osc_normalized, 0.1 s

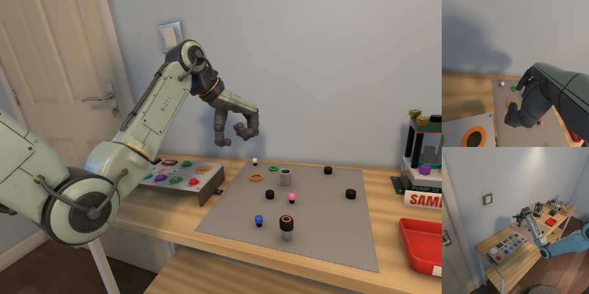R 659 114 104, -1 1 -100, 98 -21 -2, 22, tips 23 27 129, 23 85 130, 8 52 89, -13 48 79. Camera 244 -344 333, 57 74 -35, 76 -64 -12

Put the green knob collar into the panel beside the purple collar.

[0.125, -0.068, -0.048, 0.003, -0.001, -0.088, 0.61, 0.000, 0.000, 0.000, 0.000, 0.000, 0.000, 0.000, 0.000, 0.000, 0.000, 0.000, 0.000]
